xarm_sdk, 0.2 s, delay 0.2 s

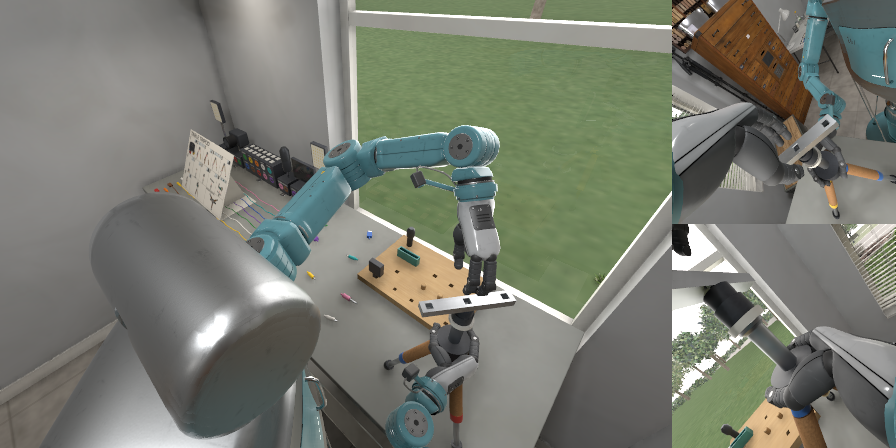R 421 228 233, 8 99 -9, 100 -9 -3, 35, tips 16 21 123, 24 75 124, 7 67 124. L 417 223 419, 1 -2 -100, -10 99 -2, 42, tips 15 -18 125, 24 -75 125, 6 -75 125. Base. Camera 215 -142 863, -4 76 -65, 100 0 -6
right.set_servo_cartesian([421.1, 228.3, 233.0, -163.6, -84.7, 68.8])
right.set_gripper_position(309)
right.move_thumb(15.7, 21.2, 123.3)
right.move_index(23.6, 74.6, 124.4)
right.move_middle(6.7, 67.4, 124.3)
left.set_servo_cartesian([416.7, 223.4, 418.6, -178.9, 0.2, -174.0])
left.set_gripper_position(372)
left.move_thumb(15.3, -18.3, 124.5)
left.move_index(24.1, -75.4, 125.5)
left.move_middle(6.2, -75.4, 124.9)
base.move(0.0, 0.0, 0.0)

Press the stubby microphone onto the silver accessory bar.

right.set_servo_cartesian([421.3, 228.3, 232.3, -167.8, -84.8, 73.0])
right.set_gripper_position(175)
right.move_thumb(14.4, 34.0, 121.3)
right.move_index(22.6, 66.1, 123.7)
right.move_middle(6.2, 63.4, 123.1)
left.set_servo_cartesian([405.6, 305.7, 431.9, -179.2, 0.4, -158.5])
left.set_gripper_position(389)
left.move_thumb(15.6, -17.7, 124.5)
left.move_index(24.3, -75.7, 125.4)
left.move_middle(6.2, -75.7, 124.9)
base.move(-0.2, 0.2, 0.0)
